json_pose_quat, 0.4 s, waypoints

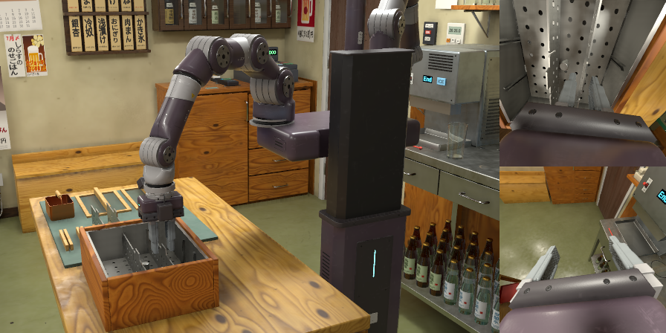R 370 -446 1181, 84 -22 -50, -11 -96 24, 94. L -190 595 923, -1 0 -100, -1 -100 0, 26. Base. Camera -1387 913 1464, 88 -40 -28, -41 -91 0
{"right": {"position": [0.370, -0.446, 1.181], "rotation": [0.133, 0.865, 0.011, 0.484], "gripper": 0.094}, "left": {"position": [-0.190, 0.595, 0.923], "rotation": [0.000, 1.000, -0.003, -0.003], "gripper": 0.026}, "base": [0.000, 0.000, 0.000]}

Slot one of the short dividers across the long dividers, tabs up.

{"left": {"position": [-0.116, 0.631, 0.975], "rotation": [-0.124, 0.991, -0.002, -0.045]}}
